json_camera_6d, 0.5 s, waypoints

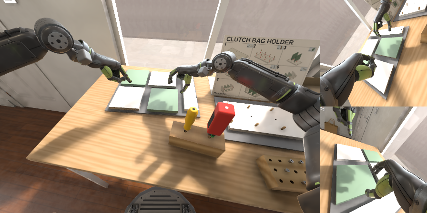R 78 -99 574, -32 61 72, -70 -67 26, 59, tips 15 10 125, 24 84 125, 6 84 125, -10 40 66, -21 39 59. L -179 -87 480, -1 68 73, -70 52 -49, 0, tips 33 -78 95, 28 -106 124, 5 -40 64, -10 -37 59, -22 -37 55. Base. Head 0 47. Camera 455, 0 -68 -73
{"right": {"position": [0.078, -0.099, 0.574], "rotation": [-0.644, 0.421, -0.639, -0.696, -0.668, 0.261], "gripper": 0.059, "thumb": [0.015, 0.010, 0.125], "index": [0.024, 0.084, 0.125], "middle": [0.006, 0.084, 0.125], "ring": [-0.010, 0.040, 0.066], "little": [-0.021, 0.039, 0.059]}, "left": {"position": [-0.179, -0.087, 0.480], "rotation": [0.715, 0.516, -0.472, -0.699, 0.516, -0.495], "gripper": 0.000, "thumb": [0.033, -0.078, 0.095], "index": [0.028, -0.106, 0.124], "middle": [0.005, -0.040, 0.064], "ring": [-0.010, -0.037, 0.059], "little": [-0.022, -0.037, 0.055]}, "base": [0.000, 0.000, 0.000], "head": [0.001, 0.823]}

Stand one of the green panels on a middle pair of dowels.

{"right": {"position": [0.088, -0.085, 0.586], "rotation": [-0.608, 0.415, -0.676, -0.705, -0.673, 0.221], "gripper": 0.056, "thumb": [0.015, 0.011, 0.125], "index": [0.023, 0.082, 0.125], "middle": [0.006, 0.082, 0.125], "ring": [-0.010, 0.040, 0.066], "little": [-0.022, 0.039, 0.060]}, "left": {"position": [-0.136, -0.059, 0.578], "rotation": [0.464, 0.653, -0.598, -0.886, 0.336, -0.321], "gripper": 0.000, "thumb": [0.034, -0.078, 0.095], "index": [0.029, -0.111, 0.121], "middle": [0.005, -0.040, 0.064], "ring": [-0.010, -0.038, 0.060], "little": [-0.022, -0.037, 0.055]}, "base": [0.000, 0.000, 0.000], "head": [-0.001, 0.822]}
